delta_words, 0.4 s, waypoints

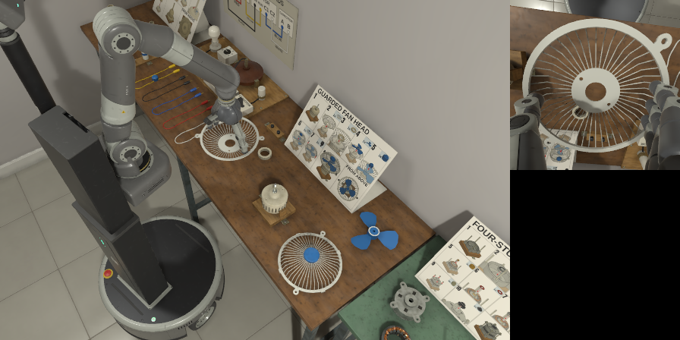R -97 1201 1058, 0 100 0, -63 0 78, 152, tips 0 -91 176, 30 89 179, 0 91 178, -30 90 178. Base. Camera 1388, 0 80 60, 100 0 0

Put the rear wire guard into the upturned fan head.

R right 47 up 55 near 58 cw 18 tipleft 1t500482491i500516492m500500500r500511495
